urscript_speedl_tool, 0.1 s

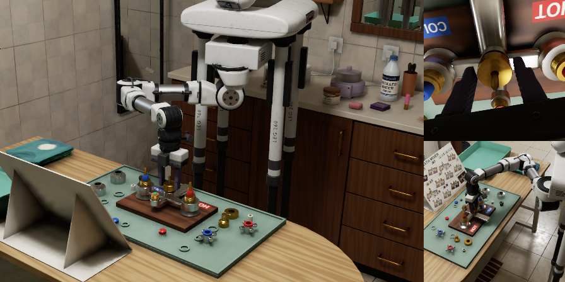R -109 837 1756, 0 100 0, 87 0 -49, 47. Base. Camera 935, 1 36 93, 100 -3 0

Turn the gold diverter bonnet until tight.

speedl(in_tool([0.000, 0.000, 0.000, 0.00, 0.00, -2.05]), a=5)
rq_move(147)
set_base([0.000, 0.000, 0.00])
